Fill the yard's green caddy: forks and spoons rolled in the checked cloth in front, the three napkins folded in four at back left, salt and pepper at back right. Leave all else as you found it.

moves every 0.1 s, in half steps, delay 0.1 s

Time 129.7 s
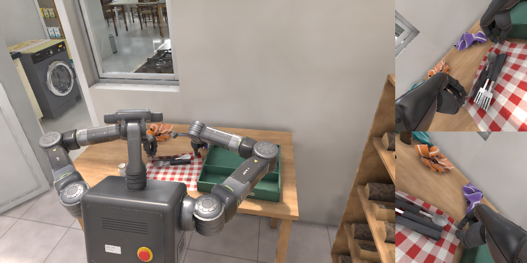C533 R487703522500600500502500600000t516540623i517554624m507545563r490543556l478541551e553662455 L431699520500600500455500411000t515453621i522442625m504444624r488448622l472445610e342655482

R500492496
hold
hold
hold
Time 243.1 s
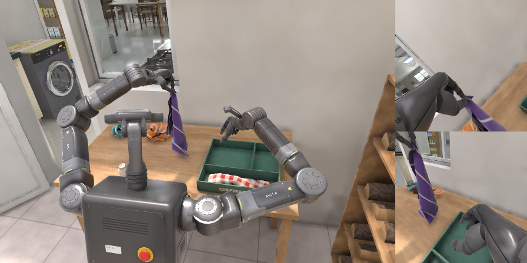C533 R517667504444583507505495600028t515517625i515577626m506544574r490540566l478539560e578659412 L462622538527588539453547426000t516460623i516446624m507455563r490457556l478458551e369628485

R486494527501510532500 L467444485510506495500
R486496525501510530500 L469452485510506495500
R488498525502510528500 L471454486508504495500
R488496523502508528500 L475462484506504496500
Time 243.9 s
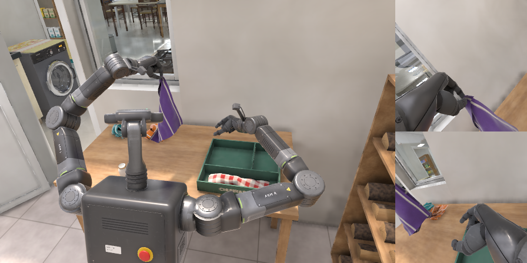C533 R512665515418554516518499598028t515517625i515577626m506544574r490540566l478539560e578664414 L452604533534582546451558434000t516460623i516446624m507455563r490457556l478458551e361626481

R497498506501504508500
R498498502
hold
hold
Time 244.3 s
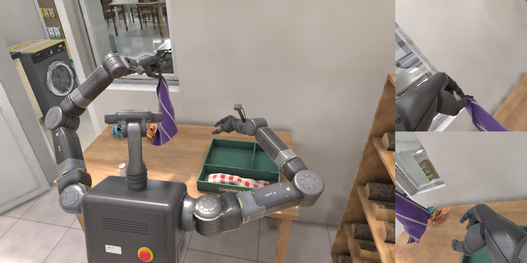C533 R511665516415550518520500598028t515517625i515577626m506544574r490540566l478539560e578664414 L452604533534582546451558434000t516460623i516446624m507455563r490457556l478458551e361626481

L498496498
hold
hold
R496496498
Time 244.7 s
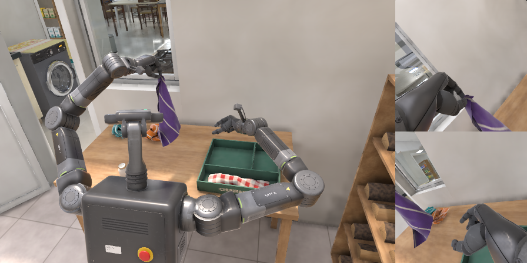C533 R511665516415550518520500598028t515517625i515577626m506544574r490540566l478539560e578664414 L452604533534582546451558434000t516460623i516446624m507455563r490457556l478458551e361626481

hold
hold
R498498498
hold
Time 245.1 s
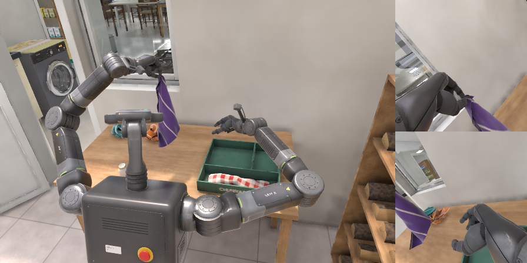C533 R511665516415550518521500598028t515517625i515577626m506544574r490540566l478539560e578664414 L452604533534582546451558434000t516460623i516446624m507455563r490457556l478458551e361626481

hold
hold
hold
hold
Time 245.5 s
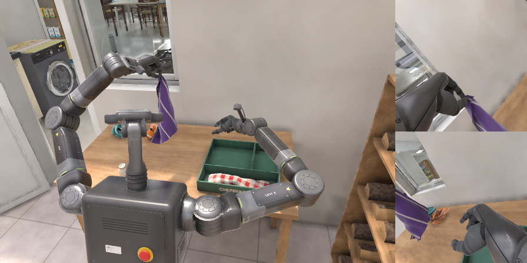C533 R511665516415550518520500598028t515517625i515577626m506544574r490540566l478539560e578664414 L452604533534582546451558434000t516460623i516446624m507455563r490457556l478458551e361626481

hold
hold
hold
hold
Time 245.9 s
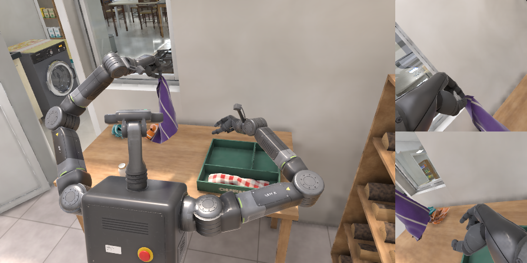C533 R511665516415550518520500598028t515517625i515577626m506544574r490540566l478539560e578664414 L452604533534582546451558434000t516460623i516446624m507455563r490457556l478458551e361626481

hold
hold
hold
hold
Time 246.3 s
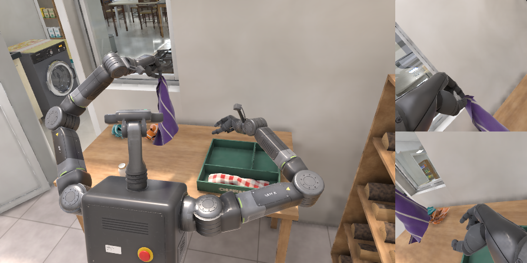C533 R511665516415550518521500598028t515517625i515577626m506544574r490540566l478539560e578664414 L452604533534582546451558434000t516460623i516446624m507455563r490457556l478458551e361626481

hold
hold
hold
hold
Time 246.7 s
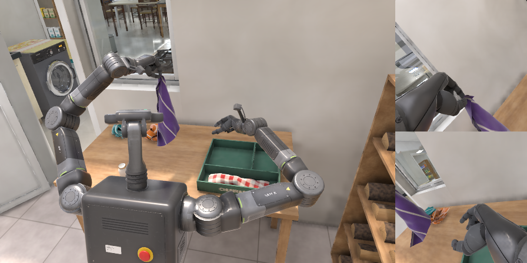C533 R511665516415550518521500598028t515517625i515577626m506544574r490540566l478539560e578664414 L452604533534582546451558434000t516460623i516446624m507455563r490457556l478458551e361626481

hold
hold
hold
hold
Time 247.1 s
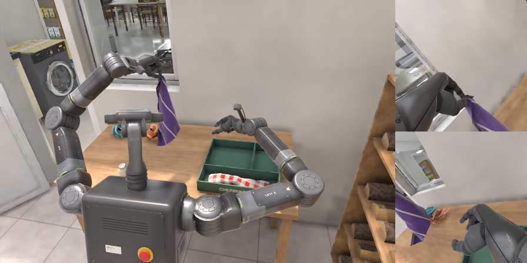C533 R511665516415550518521500598028t515517625i515577626m506544574r490540566l478539560e578664414 L452604533534582546451558434000t516460623i516446624m507455563r490457556l478458551e361626481

hold
hold
hold
hold
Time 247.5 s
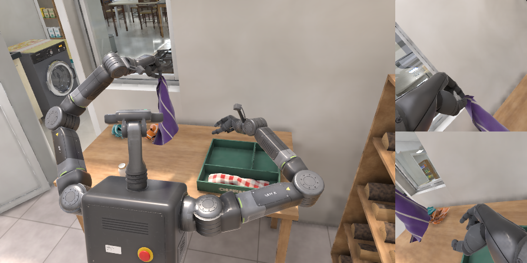C533 R511665516415550518520500598028t515517625i515577626m506544574r490540566l478539560e578664414 L452604533534582546451558434000t516460623i516446624m507455563r490457556l478458551e361626481

hold
hold
hold
hold
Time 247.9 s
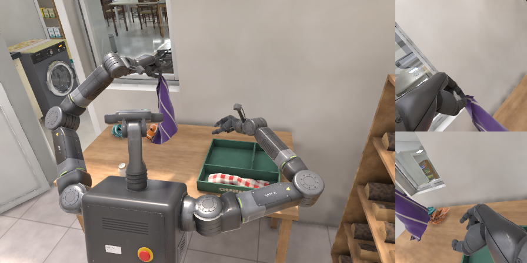C533 R511665516415550518520500598028t515517625i515577626m506544574r490540566l478539560e578664414 L452604533534582546451558434000t516460623i516446624m507455563r490457556l478458551e361626481

hold
hold
hold
hold
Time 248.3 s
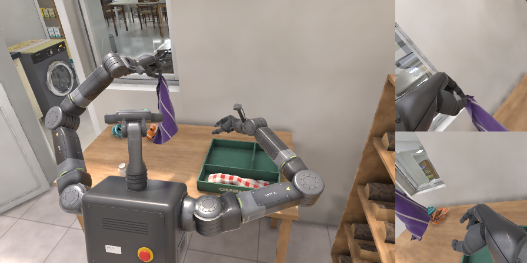C533 R511665516415550518520500598028t515517625i515577626m506544574r490540566l478539560e578664414 L452604533534582546451558434000t516460623i516446624m507455563r490457556l478458551e361626481

hold
hold
hold
hold
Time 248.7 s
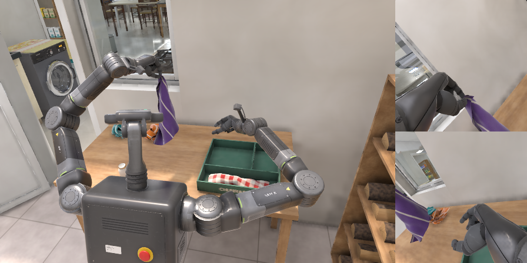C533 R511665516415550518520500598028t515517625i515577626m506544574r490540566l478539560e578664414 L452604533534582546451558434000t516460623i516446624m507455563r490457556l478458551e361626481

hold
hold
hold
hold
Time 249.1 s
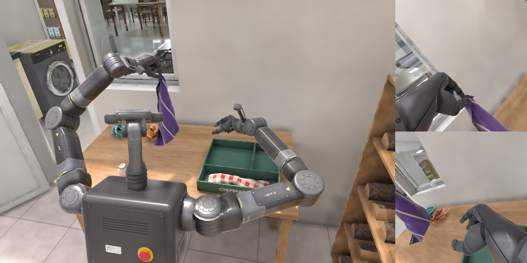C533 R511665516415550518520500598028t515517625i515577626m506544574r490540566l478539560e578664414 L452604533534582546451558434000t516460623i516446624m507455563r490457556l478458551e361626481

hold
hold
R496498496500498500500 L498500496502504502500
R494500497500496500500 L496500494502508504500
R494500495500494500500 L494500495504510506500
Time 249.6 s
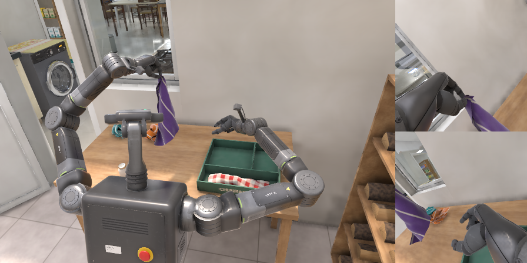C533 R511665516415550517519500598028t515517625i515577626m506544574r490540566l478539560e578664414 L452604533534582546449558436000t516460623i516446624m507455563r490457556l478458551e361626481

R492500495500494500500 L494500495504512506500
R491500493500492500500 L493502493506512505500
R489502493500492502500 L493502493507514507500
R489502493500490502500 L493502493509516509500e490508501
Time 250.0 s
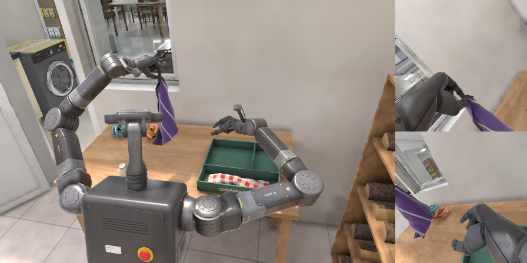C533 R510666515414550513515500599028t515517625i515577626m506544574r490540566l478539560e578665415 L451605532535581547443558441000t516460623i516446624m507455563r490457556l478458551e360627481

R489502491500490502500 L493502491509518509500e490508501
R489502491500490500500 L493502491509520509500e490510501
R489504491500490500500 L493504491509520509500
R487504491500488500500 L493504491509520509500
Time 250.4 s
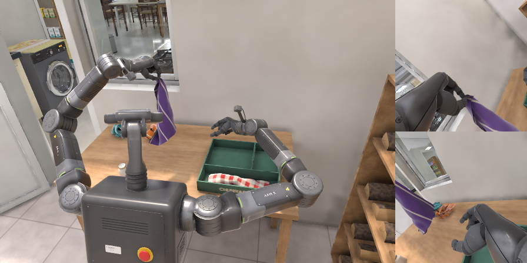C533 R508667513413549507508500600028t515517625i515577626m506544574r490540566l478539560e578666416 L450606530535581547431556454000t516460623i516446624m507455563r490457556l478458551e357629481

R487504491500488502500 L491502489509522511500
R487504489500488502500 L491502489511524511500
R489502491500490502500 L491502489511524513500
R489502491500490500500 L491504489511524513500
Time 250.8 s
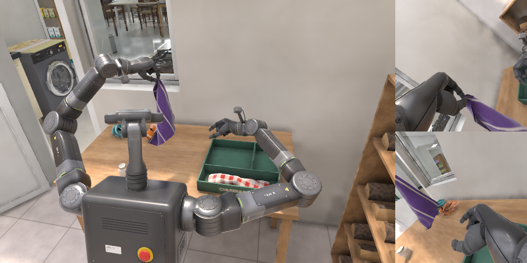C533 R506668511412548500500500600028t515517625i515577626m506544574r490540566l478539560e578668417 L449607529536580547421553469000t516460623i516446624m507455563r490457556l478458551e356632482

R489504491500488500500 L491504489511524513500
R487504491500488500500 L491506489513526513500
R487502493500490502500 L491504489513526513500
R489502493500490502500 L491506489511526513500
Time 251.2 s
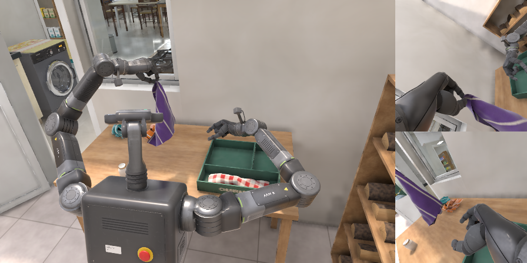C533 R504669510412548495494500600028t515517625i515577626m506544574r490540566l478539560e577669418 L448608527537580548414549485000t516460623i516446624m507455563r490457556l478458551e357633483

R491502493500492500500 L491504487511526513500
R491502493500492500500 L491504487513526513500
R491500493502494500500 L491504489513526515500
R493500493500494500500 L491504489511526515500
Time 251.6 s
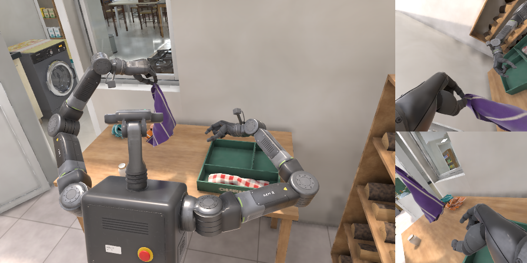C533 R502670509413547490488500599028t515517625i515577626m506544574r490540566l478539560e577670420 L447609525538579548409541504000t516460623i516446624m507455563r490457556l478458551e357635484

R494500495500494500500 L491504487511526513500e508498503
L491504487511526513500
L491504489513526513500
L491504489513526515500
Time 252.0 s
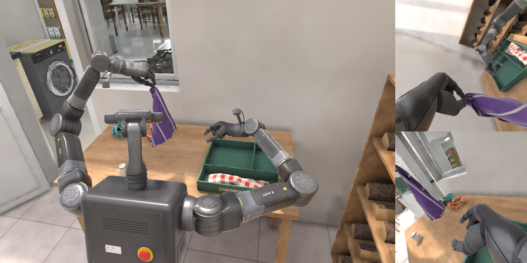C533 R502670508413547487485500599028t515517625i515577626m506544574r490540566l478539560e576670420 L445610523539579548408530525000t516460623i516446624m507455563r490457556l478458551e359635485

L491506489511526513500
L493504489511526513500
L493504489511524513500
L491504489511522513500
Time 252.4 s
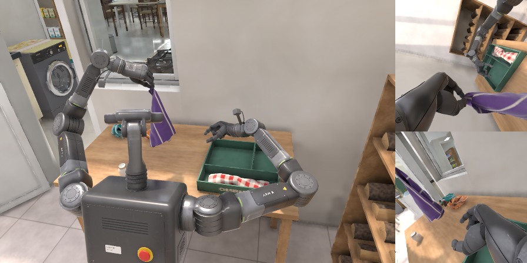C533 R502670508413547487485500599028t515517625i515577626m506544574r490540566l478539560e576670420 L444612521540579547411519542000t516460623i516446624m507455563r490457556l478458551e362635486

L491504489511522513500
L493502489509522511500
L493502491509520511500
L493502491509518509500
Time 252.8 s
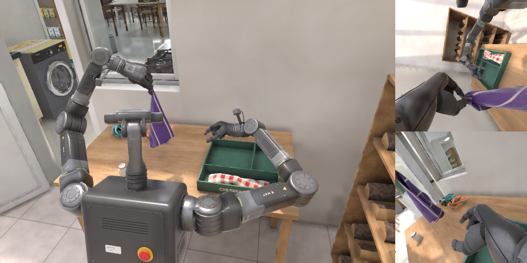C533 R502670508413547487485500599028t515517625i515577626m506544574r490540566l478539560e576670420 L443613519540579547417509555000t516460623i516446624m507455563r490457556l478458551e365634487

L493502491509518509500
L493502491509518509500
L493502493509516509500
L493502493507514507500
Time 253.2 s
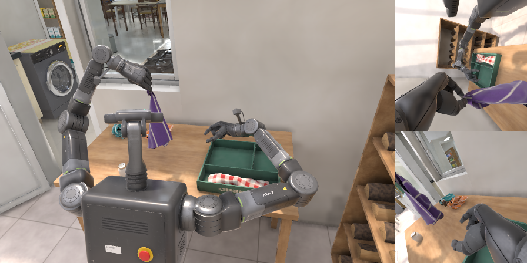C533 R502670508413547487485500599028t515517625i515577626m506544574r490540566l478539560e576670420 L442613518541579547424501565000t516460623i516446624m507455563r490457556l478458551e367633487

L495500492505512508500
L496500494504512506500
L496500494504510506500
hold
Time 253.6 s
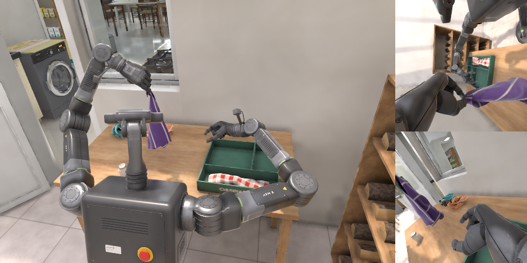C533 R502670508413547487485500599028t515517625i515577626m506544574r490540566l478539560e576670420 L441614517541579546430496571000t516460623i516446624m507455563r490457556l478458551e369633487

hold
hold
hold
hold
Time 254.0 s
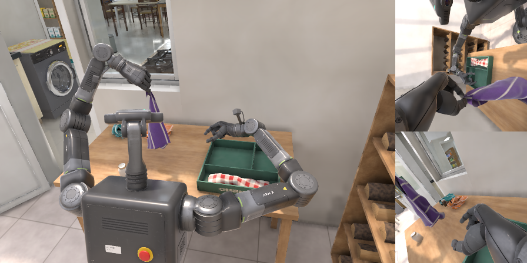C533 R502670508413547487485500599028t515517625i515577626m506544574r490540566l478539560e576670420 L441614517541579546430495571000t516460623i516446624m507455563r490457556l478458551e369632487

hold
L500498496
hold
hold
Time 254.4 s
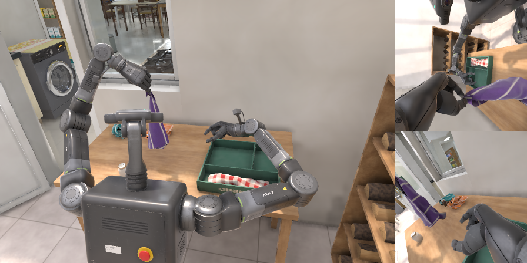C533 R502670508413547487485500599028t515517625i515577626m506544574r490540566l478539560e576670420 L441614517541579546430495571000t516460623i516446624m507455563r490457556l478458551e369632487

hold
hold
hold
hold
hold
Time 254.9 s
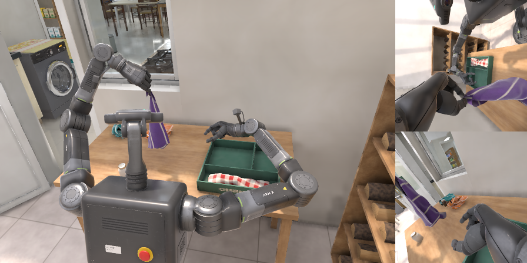C533 R502670508413547487485500599028t515517625i515577626m506544574r490540566l478539560e576670420 L441614517541579546430495571000t516460623i516446624m507455563r490457556l478458551e369632487

hold
hold
hold
hold
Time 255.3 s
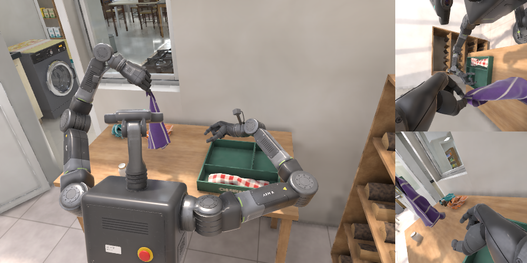C533 R502670508413547487485500599028t515517625i515577626m506544574r490540566l478539560e576670420 L441614517541579546430495571000t516460623i516446624m507455563r490457556l478458551e369632487

hold
hold
hold
hold
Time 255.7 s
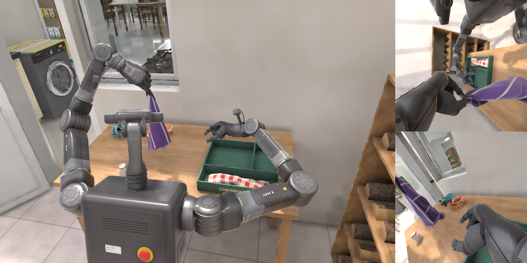C533 R502670508413547487485500599028t515517625i515577626m506544574r490540566l478539560e576670420 L441614517541579546430495571000t516460623i516446624m507455563r490457556l478458551e369632487

hold
hold
hold
hold
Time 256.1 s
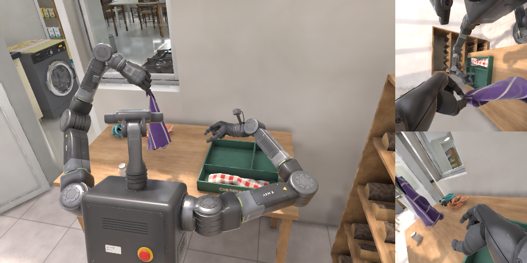C533 R502670508413547487485500599028t515517625i515577626m506544574r490540566l478539560e576670420 L441614517541579546430495571000t516460623i516446624m507455563r490457556l478458551e369632487

hold
hold
hold
R486498499t500504500i500497500
R472500502500502500500t500506500i500495500
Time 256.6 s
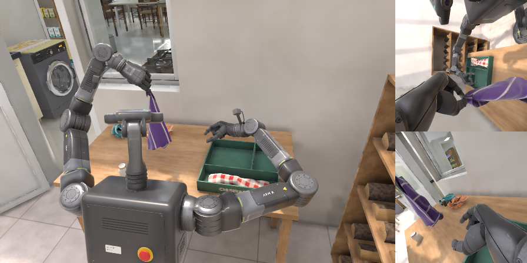C533 R501670508413547487485500599028t515517625i515576626m506544574r490540566l478539560e576670421 L441614517541579546430495571000t516460623i516446624m507455563r490457556l478458551e369632487

R456500504t500506500i500494500
R448500506500504500500t500501500i500499500e492492523
R440500507t500506499i500494499m500500499r500500499l501500499e490488527
R434502508500504500500t500502500i500498500m499500500r500501500l501500500 Le496496496
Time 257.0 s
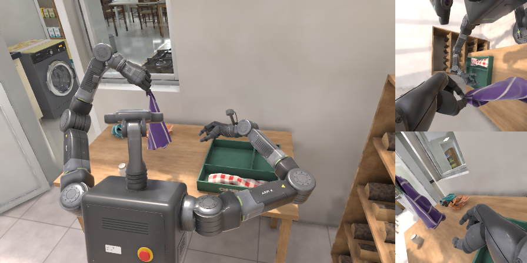C533 R492671510413547489487500599020t515523624i515571625m506544574r490540566l478539560e575669424 L441614517541579546430495571000t516460623i516446624m507455563r490457556l478458551e369632487

R433502510500504500500t500504499i500495499m500500499r500500499l500500499
R429500510502504500500t501509498i501490498m500500498r500500498l500500498
R431502510502504500500t500499500i499500500m500500501r500500501l500500501
R431502510500504500500i499503501r500500501l500500501
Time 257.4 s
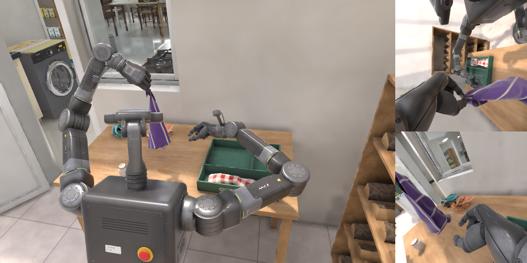C533 R479672512412547491489500599009t516530623i516563624m506543573r490540565l479539558e572667431 L441614517541579546430495571000t516460623i516446624m507455563r490457556l478458551e368632487

R437502509500504500500
R442500507500504500500
R452500504e482480528
R464500503
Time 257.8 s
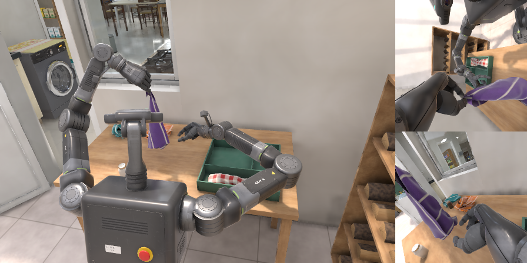C533 R468672514412547492492500600017t515524624i515569626m506543575r490540566l478539560e568663438 L441614517541579546430495571000t516460623i516446624m507455563r490457556l478458551e368632487

R478498502502502500500
hold
hold
hold
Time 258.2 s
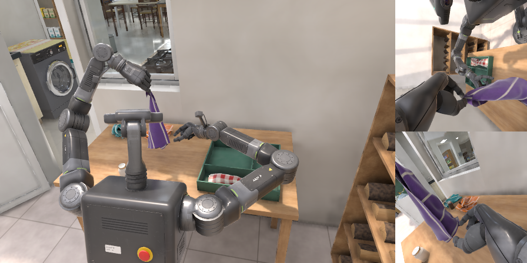C533 R465672514412547493492499600017t515524624i515569626m506543575r490540566l478539560e567662440 L441614517541579546430495571000t516460623i516446624m507455563r490457556l478458551e368632487

hold
hold
hold
R502498498
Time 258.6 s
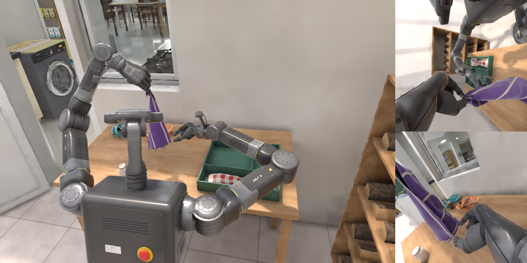C533 R465672514412547494492499600017t515524624i515569626m506543575r490540566l478539560e567662440 L441614517541579546430495571000t516460623i516446624m507455563r490457556l478458551e368632487

hold
hold
hold
R492502497
R486504495
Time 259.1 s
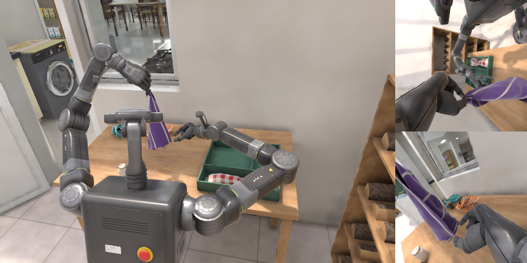C533 R466672514412547494492499600017t515524624i515569626m506543575r490540566l478539560e567662439 L441614517541579546430495571000t516460623i516446624m507455563r490457556l478458551e368632487

R477508494
R473510492500500500500
R471510492
R471510492
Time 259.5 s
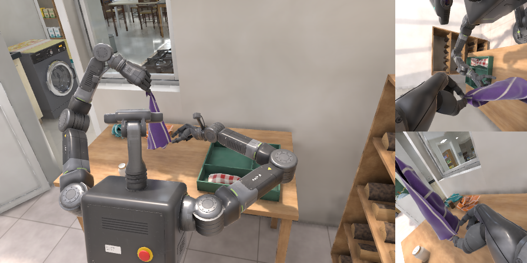C533 R461675513412547493492500600017t515524624i515569626m506543575r490540566l478539560e565661442 L441614517541579546430495571000t516460623i516446624m507455563r490457556l478458551e368632487

R475508494
R479508494
hold
hold
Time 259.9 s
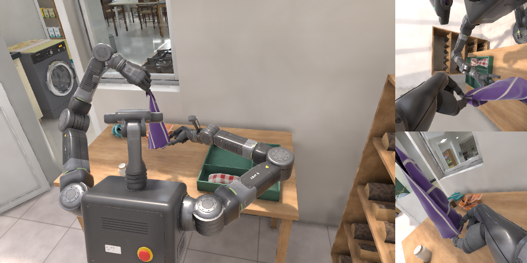C533 R457677513412547493492500600017t515524624i515569626m506543575r490540566l478539560e564661443 L441614517541579546430495571000t516460623i516446624m507455563r490457556l478458551e368632487

hold
hold
hold
hold
R494496497
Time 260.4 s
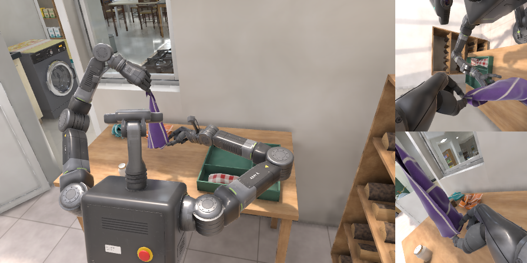C533 R457677512412547493492500600017t515524624i515569626m506543575r490540566l478539560e564661443 L441614517541579546430495571000t516460623i516446624m507455563r490457556l478458551e368632487

R489496493e496490504
R485496491
R487496491
R491496493
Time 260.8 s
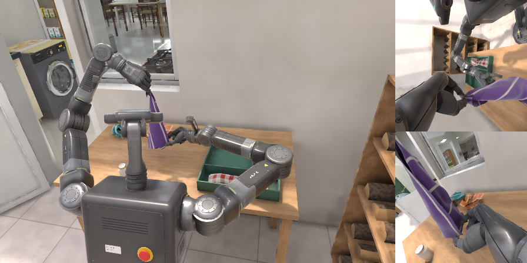C533 R455676512412547494492500600017t515524624i515569626m506543575r490540566l478539560e563660444 L441614517541579546430495571000t516460623i516446624m507455563r490457556l478458551e368632487

hold
hold
Rt500503500i500496500
Rt500505500i500494500
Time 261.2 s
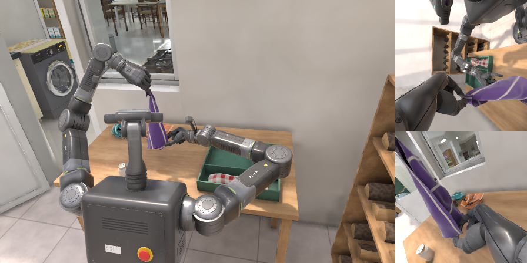C533 R455676511412547494492500600016t515525624i515568626m506543575r490540566l478539560e563659444 L441614517541579546430495571000t516460623i516446624m507455563r490457556l478458551e368632487

hold
Rt500504500i501494500
Rt500504500i501494500
Ri501494500
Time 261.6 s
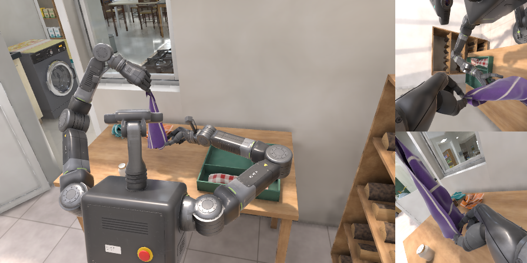C533 R455676511412547493492500600008t515530624i516562626m506543575r490540566l478539560e563659444 L441614517541579546430495571000t516460623i516446624m507455563r490457556l478458551e368632487

Rt500503500i501494500
Rt500504500i501494500
Ri501494499
Rt499504500i500494499
